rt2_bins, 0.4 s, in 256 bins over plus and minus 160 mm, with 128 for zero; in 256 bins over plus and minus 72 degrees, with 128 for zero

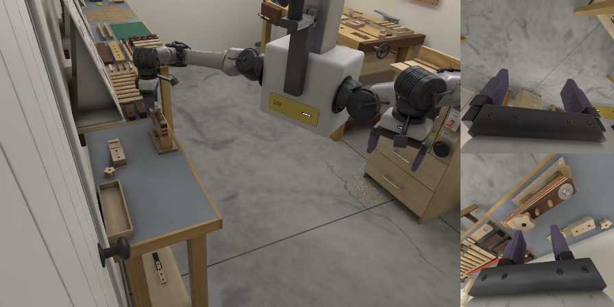R 378 -452 173, 0 0 -100, 77 64 0, 46. L 322 410 316, 0 0 -100, 0 -100 0, 94. Base. Camera 1080 531 784, -62 -52 -59, -65 76 2

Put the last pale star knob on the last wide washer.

0 164 142 110 129 128 188 132 128 128 128 128 128 128 0 128 128 128
